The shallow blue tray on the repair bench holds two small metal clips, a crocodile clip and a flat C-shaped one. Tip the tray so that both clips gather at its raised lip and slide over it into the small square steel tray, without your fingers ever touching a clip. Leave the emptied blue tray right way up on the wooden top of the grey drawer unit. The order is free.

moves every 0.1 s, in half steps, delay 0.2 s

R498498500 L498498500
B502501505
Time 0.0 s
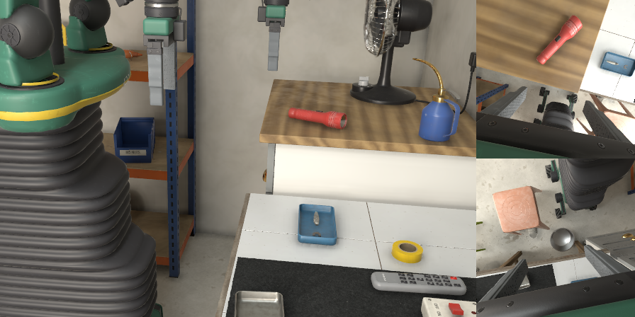C522 R471578508500600500508500600110e404474529 L530580599500600500492500400110e456494618

B507503519
B514507536
L503500507 B520510550
B523512558
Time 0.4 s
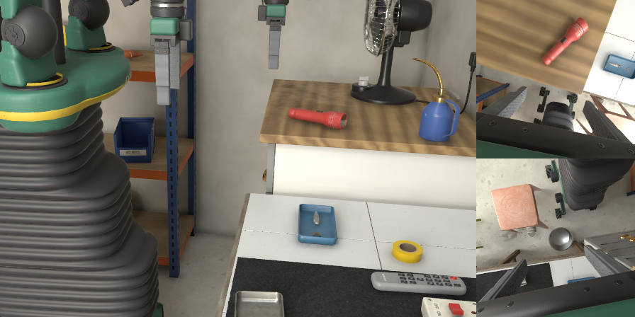C522 R477578513500600501502499600110e411474532 L531580608500600501498501400110e457494623

R501496510 B524512561
B522512559
B519510549
B513506534
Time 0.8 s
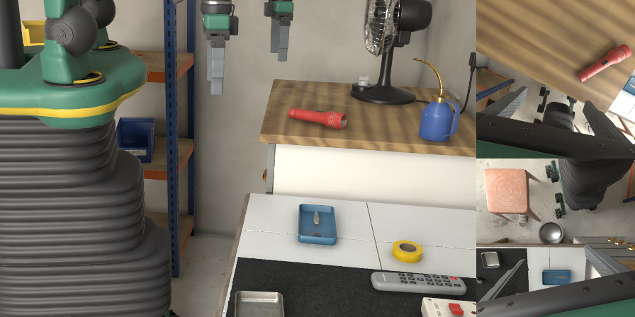C522 R500578537499600500484500599110e429474542 L536581640500600500516500401110e459494640

B506502517
hold
hold
hold
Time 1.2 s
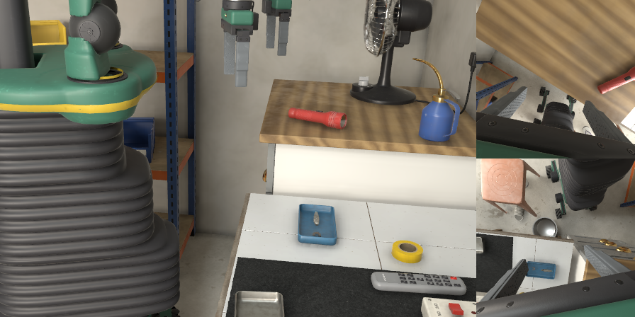C522 R505578546500600500478500597110e435474546 L535580651500600499522500403110e458494646

hold
hold
hold
hold
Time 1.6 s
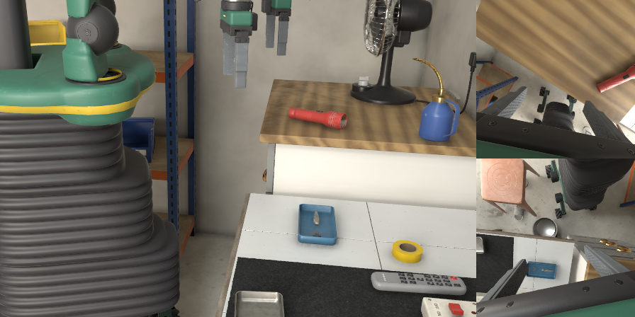C522 R505578545500600500478500597110e435474546 L535580650500600500522500403110e459494646

hold
hold
hold
R498500500 L498500500
R498510500e504514500 L498510500e502516500
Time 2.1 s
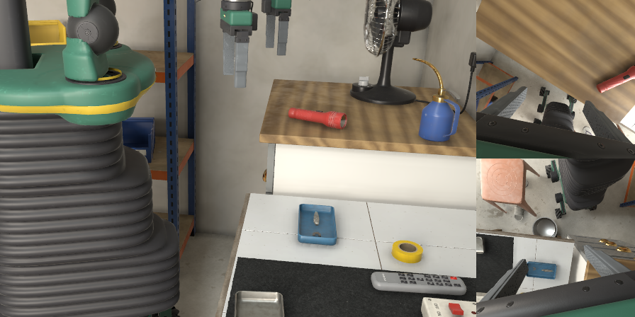C522 R505578545500600500478500597110e435474546 L535580650500600500522500403110e459494646

R498526500e502530500 L498526500e502532500
R498540502e504542500 L498542502e502544500
R498550502e508544501 L498550502e504546500
R498550502e506544501 L498548500e504546500
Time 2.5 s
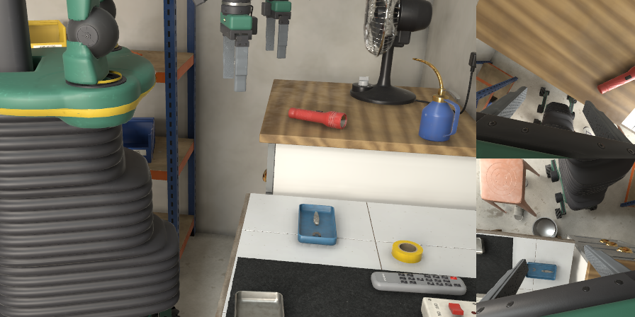C522 R505582545500600500478500598110e436479546 L535585650500600500522500403110e459499646

R498542500e504544500 L498542500e502546500
R498538500e502544500 L496540500e502544500
R498538500e502542500 L496538500e502544500
R498534500e500542500 L498534502e500542500
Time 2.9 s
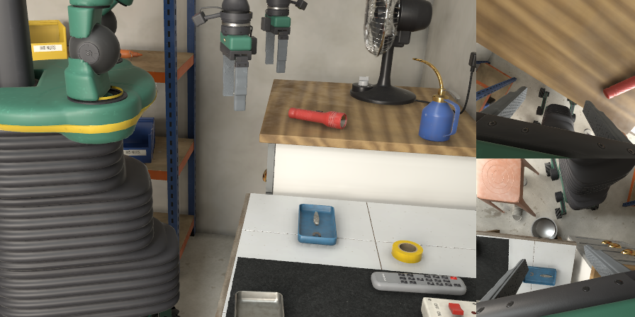C522 R505593545500600500478500597110e436488546 L535595650500600500522500403110e459509646

R498522500e494538499 L498522502e500538500
hold
hold
hold
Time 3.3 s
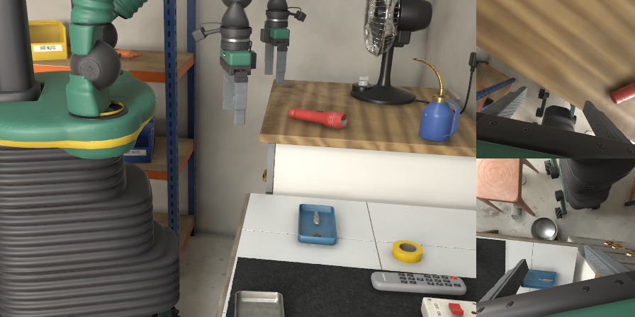C522 R505599545500600500478500598110e435495546 L535602650500600500522500402110e458516646

hold
hold
R502504496504508504500 L475490510
R509508491507516509500 L452480518
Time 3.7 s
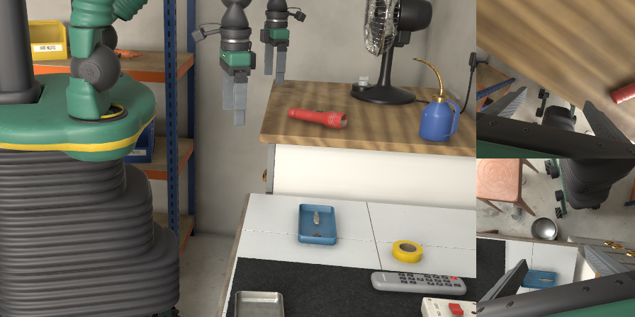C522 R505599545500600500478500597110e435495546 L535601650500600500522500403110e459515646

R513514487511524511500 L432470526
R517516485513528513500 L421466529
R520518482513530515500 L417464533
R522520482515532515500 L417464533
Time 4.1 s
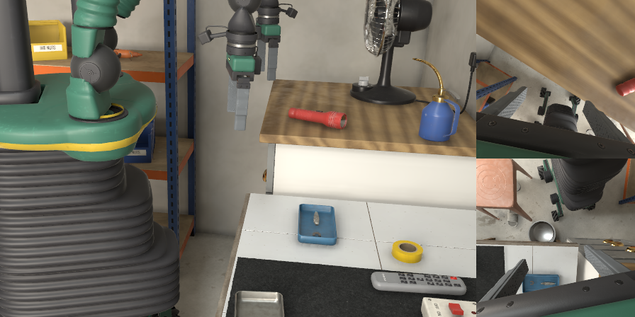C522 R508602543494600507491493599110e445497545 L525597654500600500522500402110e447507647

R522520482515534515500 L415464533
R522520482515534515500 L415466531
R524520482515532515500 L419468529
R524520482515532515500 L427470528
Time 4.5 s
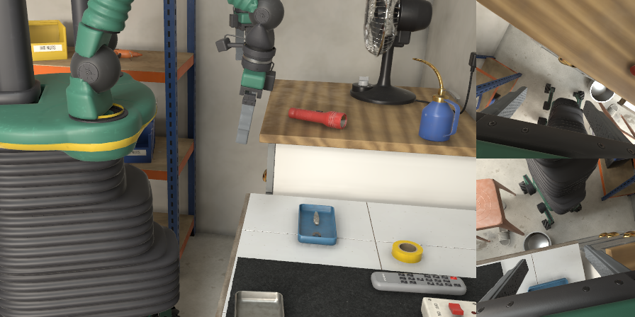C522 R513606539485597519516483597110e459501541 L508591661501600500522500402110e431499647

R526520480515534515500 L442474523
R526520480515534513500 L454480516
R526522482515532515500 L473488510
R526522482515532515500
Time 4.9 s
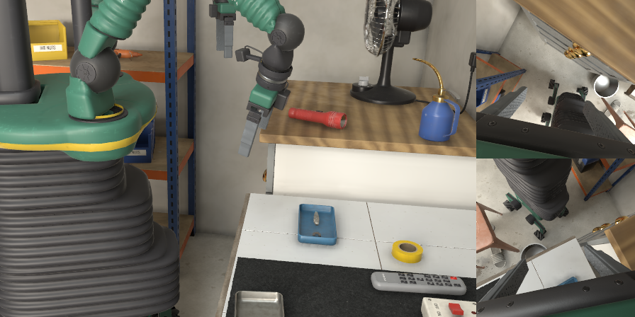C522 R518611535480592534541476588110e471508535 L494585666501600500522500402110e420496646

R528522482515532515500
R528520480515534515500
R526520480515534515500
R526522480513532515500
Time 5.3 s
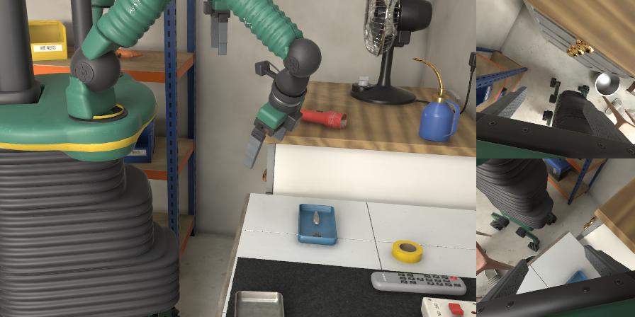C522 R524616531479585549563474573110e480518528 L492585667500600500522500402110e419496646

R528524482515532515500
R530524480515534513500
R530524480515534513500
R530524478515532515500
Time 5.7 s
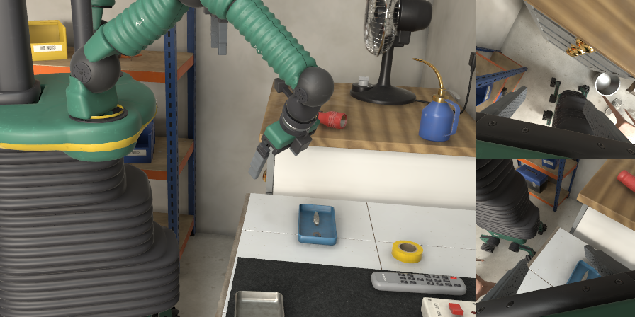C522 R530621527483577562581476553110e487529520 L492584667500600500522500403110e419496646

R532524479515532515500
R532526479515534515500
R534528479515534515500
R534530477513534515500
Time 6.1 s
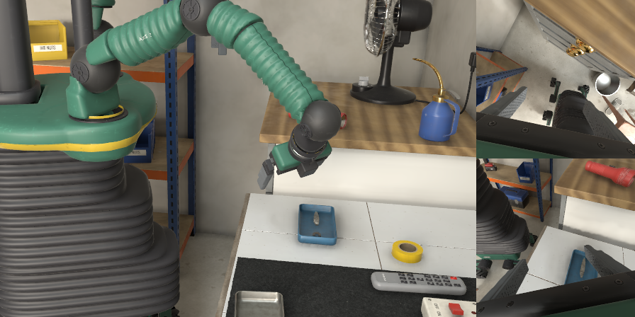C522 R537627522490568573594482530110e491542512 L492584667500600500522500403110e419496646

R534532475513534515500
R534534475513532513500
R532534477513528511500
R530532478511524509500
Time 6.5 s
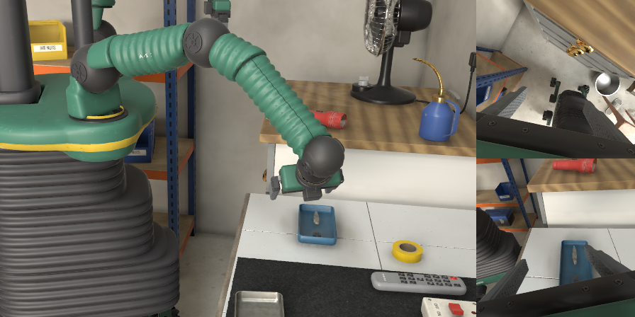C522 R545634517501559581600492505110e492556504 L492584667500600500522500403110e419496646

R525526484507520507500
R519520488504516504500
R511510493502508502500
hold
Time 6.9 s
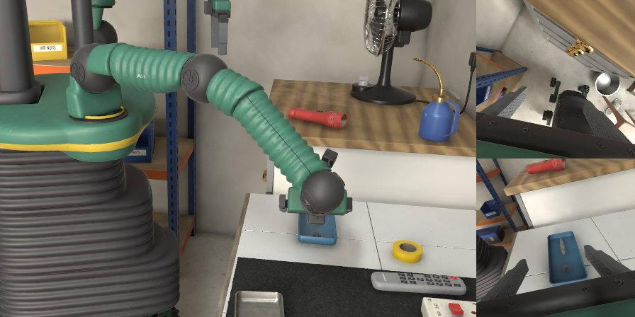C522 R551641512510553584599499489110e491569500 L492584667500600500522500403110e419496646

hold
hold
hold
hold
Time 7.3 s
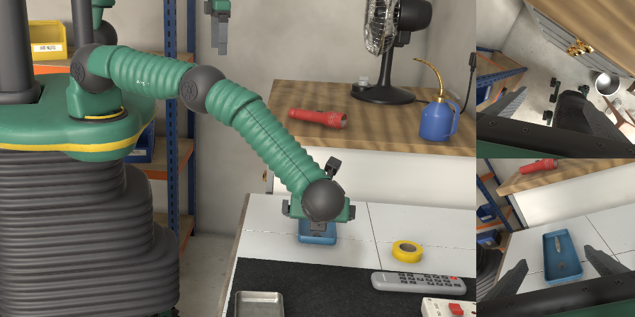C522 R552642511511553584599500487110e491571500 L492584667500600500522500403110e420496646

R496494502 L496496504
R496492504
L496496504
hold
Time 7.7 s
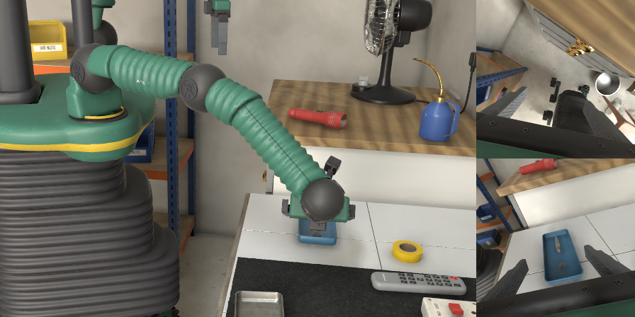C522 R552642512511553584599500487110e491570500 L492584667500600500522500402110e419496646

hold
R505514514
R510530525500498500500
R512542527
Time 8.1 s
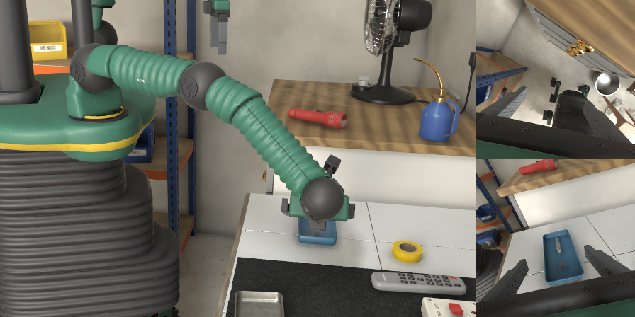C522 R552643513511553584599500487110e491570500 L492584667500600500522500403110e419496646

R508546521
R503540514
R499528506
R498512502
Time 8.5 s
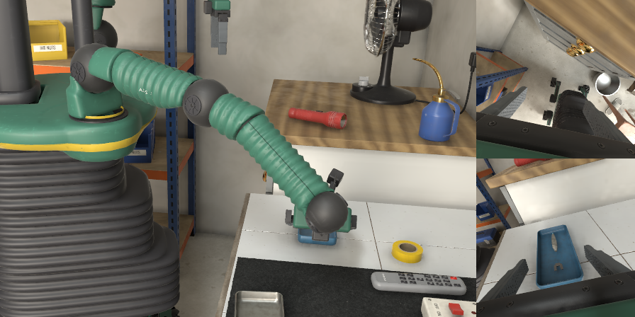C522 R554652517510553584599500488110e492580502 L492584667500600500522500403110e419496646

hold
hold
R498496502500500500464
hold
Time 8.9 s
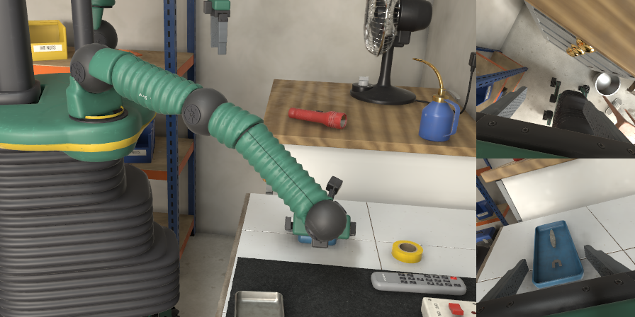C522 R554655517510553584599500488110e491583502 L492584667500600500522500403110e419496646

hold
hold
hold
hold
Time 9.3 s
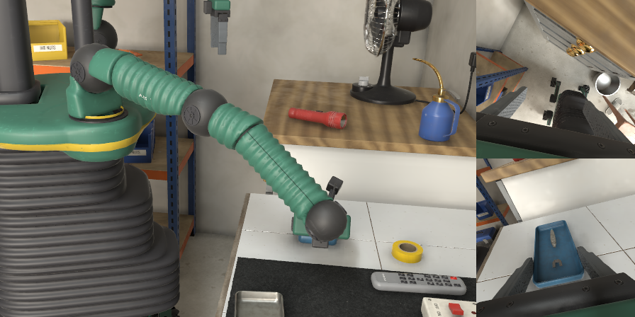C522 R554655517510553584599500488084e491583502 L492584667500600500522500403110e419496646

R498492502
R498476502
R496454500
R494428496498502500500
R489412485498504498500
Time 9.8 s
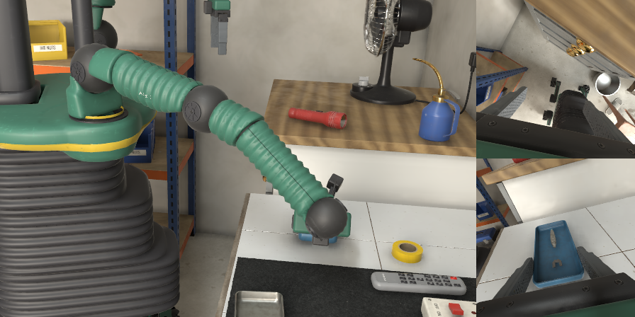C522 R555651517511553584599500487084e492578502 L492584667500600500522500403110e419496646

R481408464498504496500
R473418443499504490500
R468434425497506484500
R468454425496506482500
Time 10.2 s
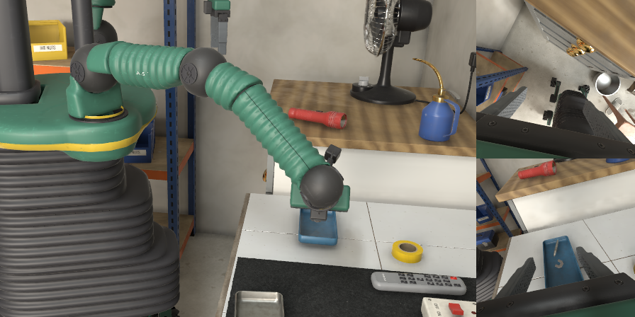C522 R551633509516554583599496484074e489560499 L492584667500600500522500403110e419496646

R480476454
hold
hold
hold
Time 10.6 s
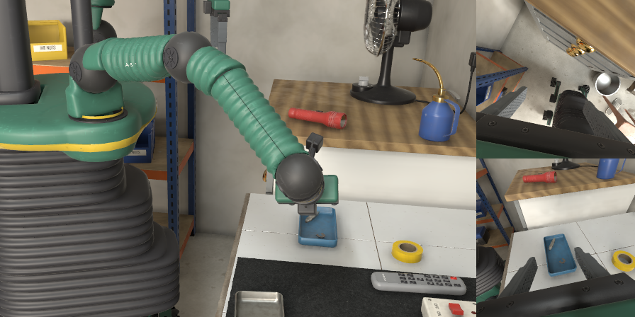C522 R547628499523554581597488481074e484555495 L492584667500600500522500403110e419496646

hold
R505514516502498504536
R514536529503494508500
R521550540503494512500
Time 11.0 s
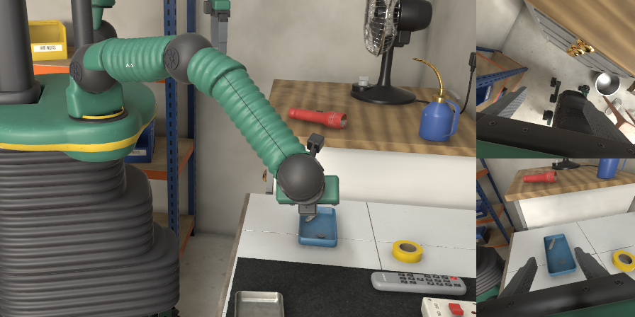C522 R548629500521554581598489482079e485557495 L492584667500600500522500403110e419496646

R523550540503494512500
R517540536503494510500
R512528527501496508500
R507514515
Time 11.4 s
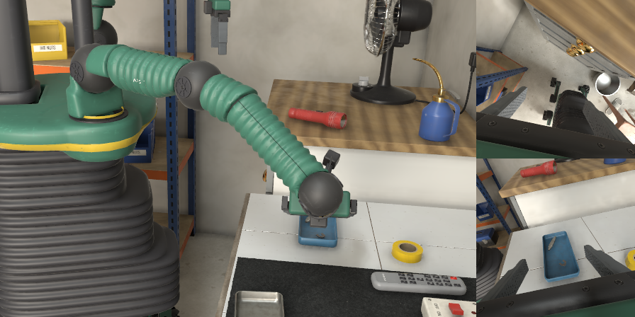C522 R553640508512553584599498487110e489573498 L492584667500600500522500402110e419496646

hold
hold
hold
hold
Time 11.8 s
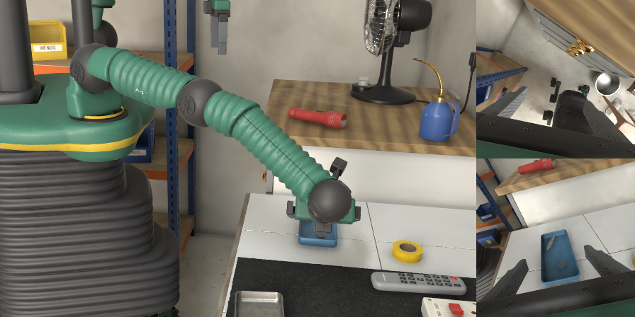C522 R554642509511553584599500488110e490577499 L492584667500600500522500403110e419496646

R499512516
R500528528502500500500
R499540530
R500544522
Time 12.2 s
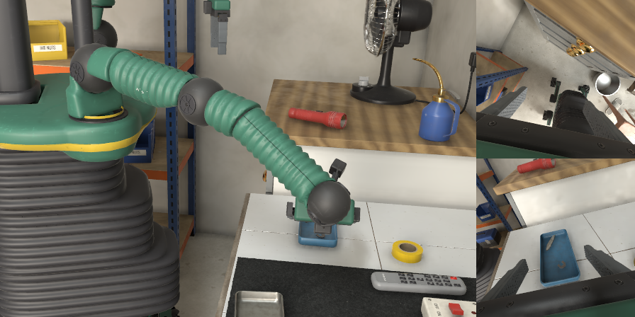C522 R554645512511553584599500487110e490578499 L492584667500600500522500403110e419496646

R499538514
R497528506
hold
hold
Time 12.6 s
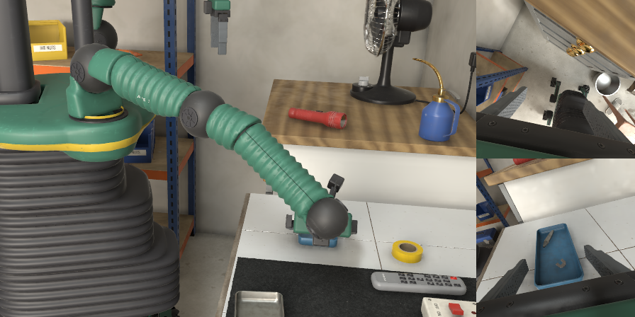C522 R554654515510553584599500488110e490585501 L492584667500600500522500403110e419496646

R498496502
hold
hold
R496496502500500498464
hold
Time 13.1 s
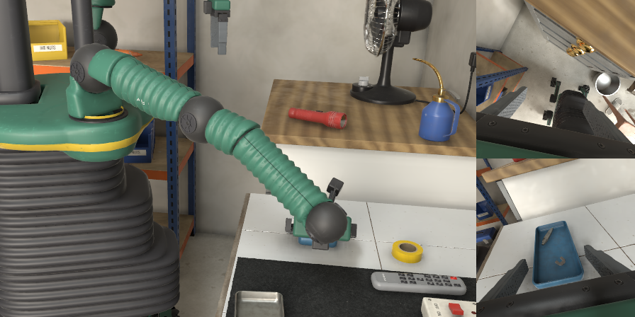C522 R554654515511553584599500487110e490586501 L492584667500600500522500403110e419496646

hold
hold
R498496502
hold
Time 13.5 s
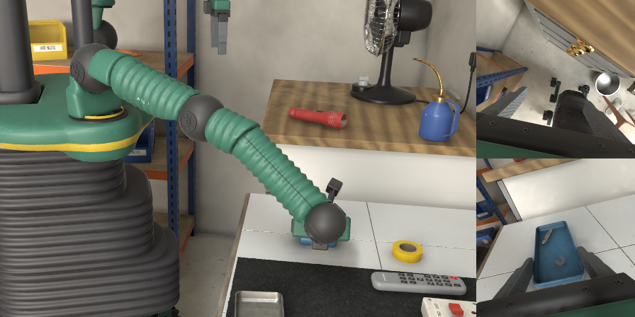C522 R554654515511552584599500487084e490586501 L492584667500600500522500403110e419496646

R498484502
R498466500
R496440498498502500500
R491420493
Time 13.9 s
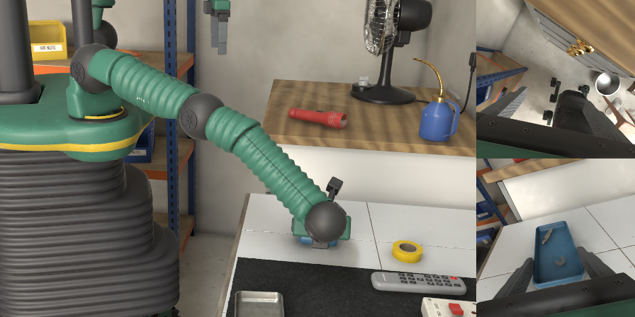C522 R555652515511552584599499487084e491582500 L492584667500600500522500403110e419496646

R484410477498504498500
R476412456499506494500
R469424435497506486500
R465440419496506480500
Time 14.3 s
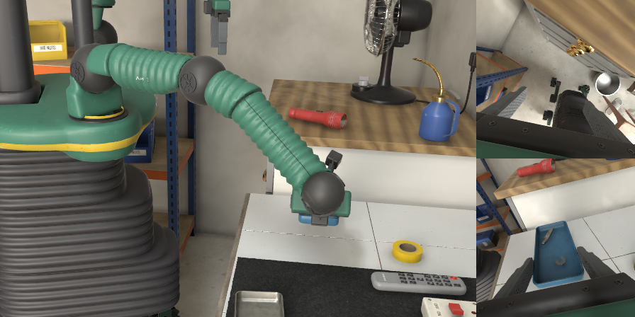C522 R552635509515554583599497483084e489562498 L492584667500600500522500403110e419496646

R464456409496506478500
R462468404494508475500
R460476404492508471500
R460480404491508469500
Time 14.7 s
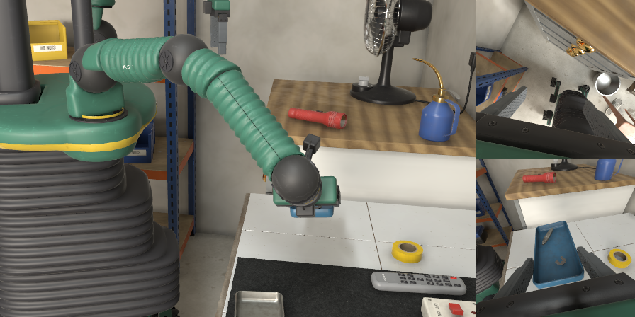C522 R545626491528553580596481479084e480555491 L492584667500600500522500403110e419496646

R460482404489508469500e459512462
R460486404487508469500
R460488406482508470500
R462488408478510474500
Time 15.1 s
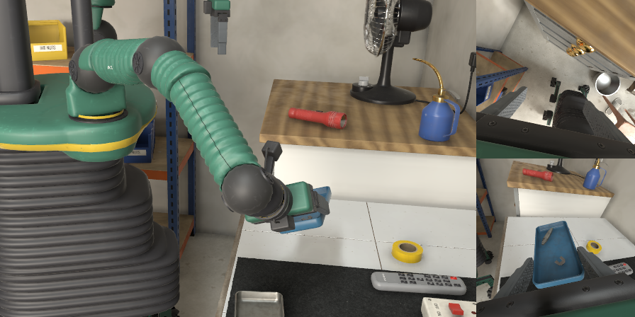C522 R537623470544552573588458477084e470557483 L492584667500600500522500403110e419496646

R463488413474510478500
R463490417472512480500
R463490421469512481500
R462490425469512483500
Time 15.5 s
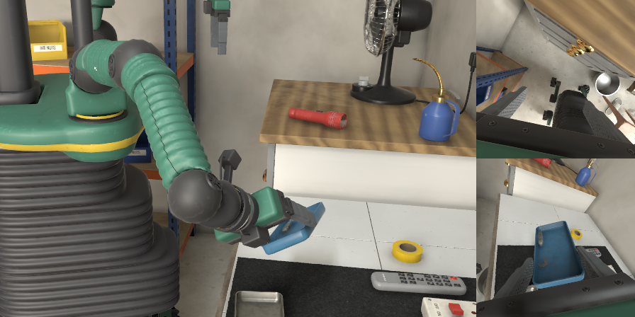C522 R529622451558555560577440480084e461555478 L492584667500600500522500403110e419496646

R466492429469512485500
R468494433469514489500
R471496441471512491500
R474494452474510494500
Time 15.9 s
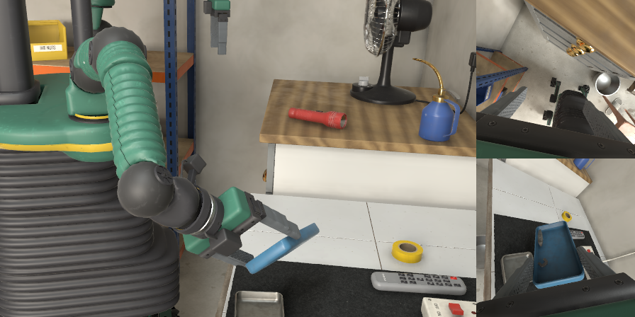C522 R522621436569559542569428488084e454549476 L492584667500600500522500403110e420496646

R479496462480510496500
R484496471484508499500
R489496483490504499500
R495496494496502500500
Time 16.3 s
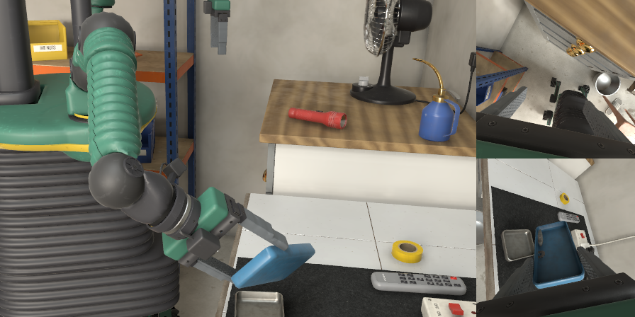C522 R518621427573562527566425495084e451544477 L492584667500600500522500403110e420496646

hold
R498496502
hold
R496496504498500498500
R493496507493500491500
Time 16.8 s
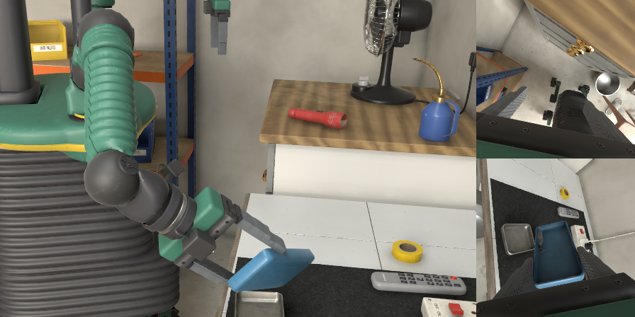C522 R517621426573563525566425496084e451544477 L492584667500600500522500403110e420496646

R491496509485502485500
R491502511478502480500
R493510513474500476500
R493518513472500474500e476496496
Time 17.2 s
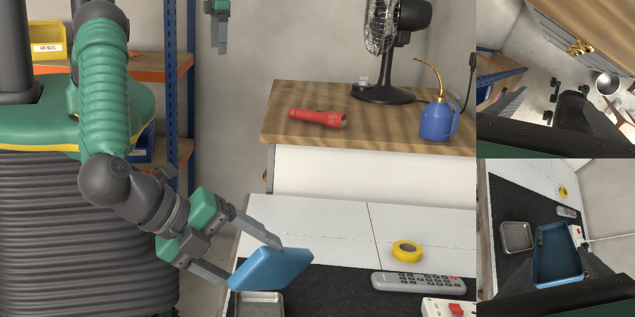C522 R517622427579558519558419503084e448539478 L492584667500600500522500403110e420496646

R493522513472502474500e475506490
R490524517474502474500
R487520517476500476500
R485512517478500478500
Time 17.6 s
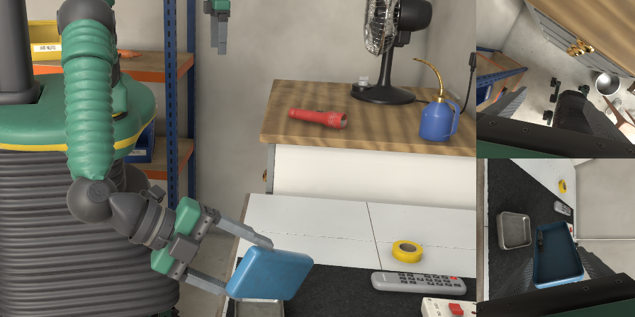C522 R516627430589545508542412520084e442539477 L492584667500600500522500403110e420496646

R485506515481498482500
R487500513485498485500
R489498513487500487500
R489498511487500489500
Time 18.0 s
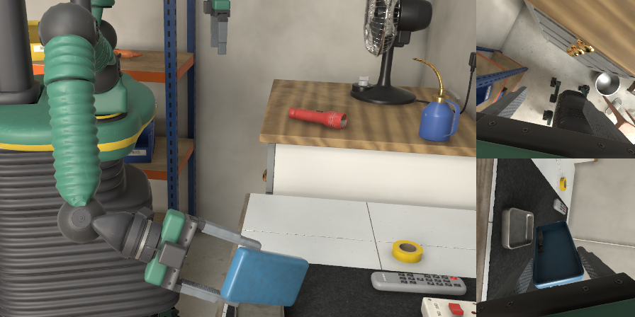C522 R513629433594533503530411533084e436543474 L492584667500600500522500403110e420496646

R489498511487500489500
R485498509487500489500
R483498507487500489500
R480498504487500489500
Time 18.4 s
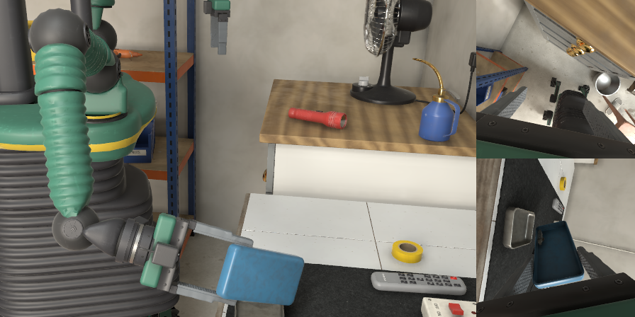C522 R511630434597525499523412541084e432545473 L492584667500600500522500403110e420496646

R480498502487500489500
R482500504487500489500
R485498507487500489500
R489498509489500491500
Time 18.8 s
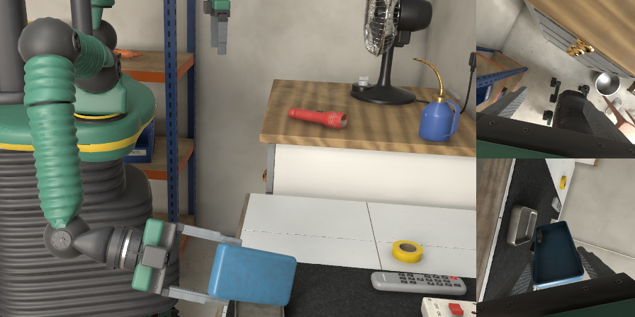C522 R507630435598518497517415550084e428549472 L492584667500600500522500403110e420496646

R491500507491500491500
R496498506
R498496504498500498500
R498496502498500500500
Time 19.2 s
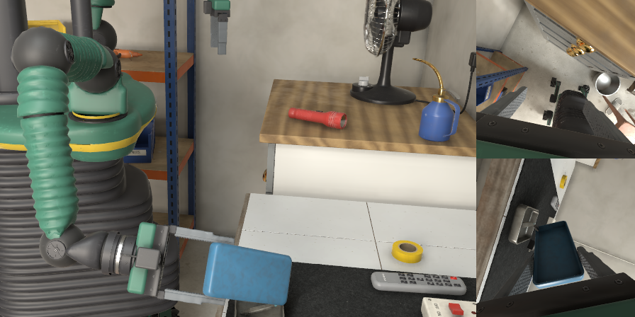C522 R506631436599512496512418555084e426552471 L492584667500600500522500403110e420496646

hold
hold
hold
R501472506502500500500
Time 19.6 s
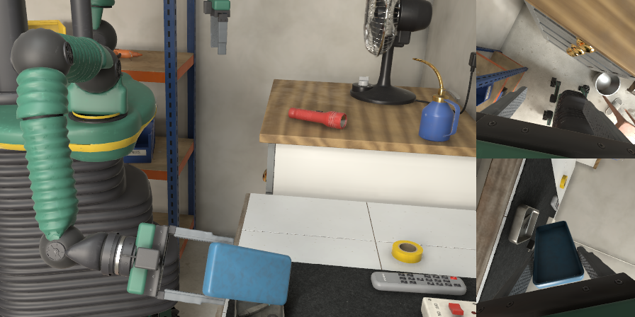C522 R506631436599512496512418556084e426552471 L492584667500600500522500403110e420496646

R505446512504498502500
R512424527507498507500
R519412542509498511500
R527410559511498513500
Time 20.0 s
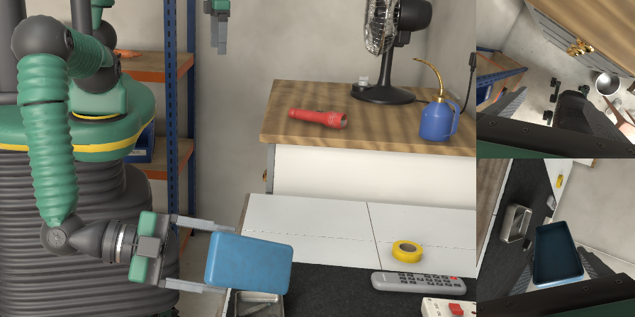C522 R507622439599515497514417553084e427542474 L492584667500600500522500403110e420496646

R532416571515496513500
R533424581517496513500
R535430587517496515500
R536438591517496517500
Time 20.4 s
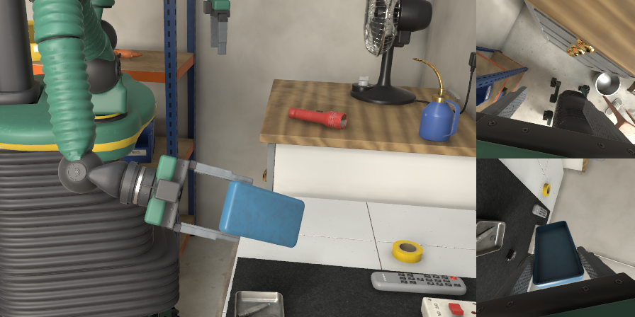C522 R514605452597525500523414545084e431520488 L492584667500600500522500403110e420496646

R536444595519496518500
R536450599521496518500
R536452601520496520500
R535456603520496520500
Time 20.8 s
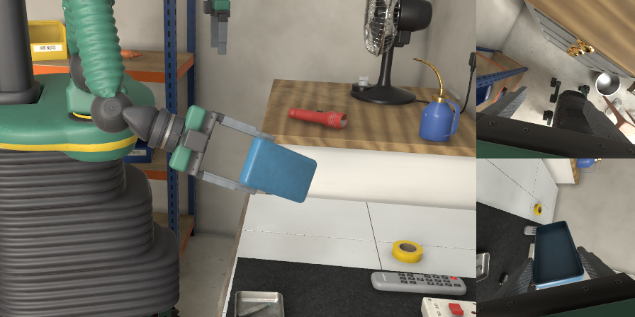C522 R522594472593537505534412534084e435505508 L492584667500600500522500403110e420496646

R533462605522496522500
R531466607522496522500
R531468609522496522500
R531472611524496522500
